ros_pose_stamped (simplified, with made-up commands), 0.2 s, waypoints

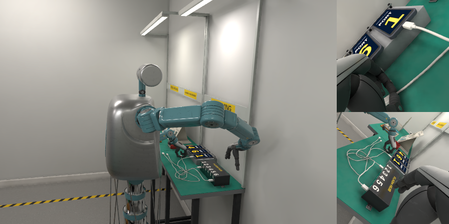R 488 -231 211, 0 12 -99, 1 99 12, 96, tips 15 -12 123, 21 106 124, 4 106 125. L 398 381 -3, 0 0 -100, -99 12 0, 0, tips 18 -39 106, 19 -53 108, 6 -43 71. Base. Camera -129 -1305 706, 23 95 -19, 97 -23 2
right_pose: {position: {x: 0.4884, y: -0.2308, z: 0.2106}, orientation: {x: -0.004, y: -0.998, z: -0.059, w: 0.000}}
right_gripper: {position: 0.0960}
right_thumb: {thumb_x: 0.0150, thumb_y: -0.0120, thumb_z: 0.1231}
right_index: {index_x: 0.0212, index_y: 0.1056, index_z: 0.1242}
right_middle: {middle_x: 0.0040, middle_y: 0.1063, middle_z: 0.1253}
left_pose: {position: {x: 0.3980, y: 0.3808, z: -0.0026}, orientation: {x: -0.662, y: 0.750, z: -0.001, w: 0.001}}
left_gripper: {position: 0.0000}
left_thumb: {thumb_x: 0.0178, thumb_y: -0.0387, thumb_z: 0.1060}
left_index: {index_x: 0.0189, index_y: -0.0527, index_z: 0.1081}
left_middle: {middle_x: 0.0062, middle_y: -0.0432, middle_z: 0.0712}
base: {forward: 0.0000, left: 0.0000, turn_left: 0.000}

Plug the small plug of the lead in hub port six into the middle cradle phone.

right_pose: {position: {x: 0.4885, y: -0.2308, z: 0.2110}, orientation: {x: -0.004, y: -0.998, z: -0.059, w: 0.000}}
left_pose: {position: {x: 0.3967, y: 0.3798, z: 0.0161}, orientation: {x: -0.611, y: 0.791, z: -0.003, w: 0.000}}
left_gripper: {position: 0.0004}
left_thumb: {thumb_x: 0.0188, thumb_y: -0.0487, thumb_z: 0.1010}
left_index: {index_x: 0.0209, index_y: -0.0436, index_z: 0.1026}
left_middle: {middle_x: 0.0062, middle_y: -0.0432, middle_z: 0.0681}
base: {forward: 0.0001, left: 0.0001, turn_left: 0.000}
